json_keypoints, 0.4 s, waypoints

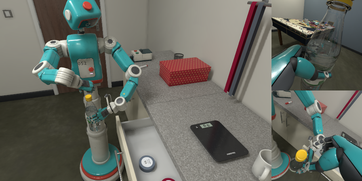R 338 -1 349, -47 -5 -88, -11 99 0, 31, tips 10 2 82, 10 58 83, 4 29 49, -7 26 43, -14 26 39. L 314 -2 185, -52 -75 -40, -82 57 0, 49, tips 11 -2 83, 13 -62 84, 2 -60 83, -9 -61 81, -19 -70 67. Camera 1056 36 773, -82 22 -53, 26 97 0
{"right": {"points": [394.4, 5.7, 454.6, 341.2, -26.3, 348.7, 335.6, 24.5, 348.5], "thumb": [10.1, 2.5, 81.9], "index": [10.4, 58.4, 83.2], "middle": [3.9, 28.7, 48.7], "ring": [-6.7, 26.5, 43.3], "little": [-14.1, 25.7, 39.2]}, "left": {"points": [376.0, 89.0, 233.6, 285.0, 18.2, 185.4, 342.2, -21.2, 185.3], "thumb": [10.6, -1.7, 82.8], "index": [13.1, -62.0, 83.7], "middle": [1.7, -60.1, 83.5], "ring": [-9.0, -60.5, 80.9], "little": [-19.1, -69.8, 66.9]}}

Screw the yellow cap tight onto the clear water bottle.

{"right": {"points": [376.5, 9.2, 420.3, 325.4, -26.5, 314.6, 316.3, 24.1, 314.4], "thumb": [10.1, 1.7, 82.7], "index": [10.4, 58.5, 83.1], "middle": [3.9, 28.5, 49.4], "ring": [-6.7, 26.5, 43.1], "little": [-13.9, 25.6, 39.1]}, "left": {"points": [376.5, 88.9, 234.5, 291.4, 14.5, 185.9, 336.1, -16.9, 186.3], "thumb": [13.0, -38.7, 74.7], "index": [13.2, -46.8, 84.7], "middle": [3.5, -44.5, 80.8], "ring": [-8.2, -53.1, 80.8], "little": [-18.3, -67.9, 68.1]}}
